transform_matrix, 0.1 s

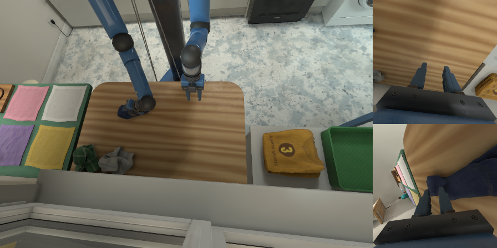R 466 -194 192, -9 -78 -61, 8 61 -79, 23. L 445 200 319, 24 -1 -97, 1 100 0, 41. Base. Camera 812 276 1028, -31 -14 -94, -8 99 -12
right matrix: -0.993 0.084 -0.087 0.466 0.120 0.609 -0.784 -0.194 -0.013 -0.789 -0.614 0.192; gripper: 0.023
left matrix: -0.971 0.013 0.239 0.445 0.012 1.000 -0.007 0.200 -0.239 -0.004 -0.971 0.319; gripper: 0.041
base: 0.000 0.000 0.000

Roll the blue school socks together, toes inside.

right matrix: -0.993 0.106 -0.056 0.466 0.114 0.711 -0.694 -0.195 -0.034 -0.696 -0.718 0.201; gripper: 0.027
left matrix: -0.971 0.013 0.239 0.445 0.012 1.000 -0.006 0.200 -0.239 -0.003 -0.971 0.319
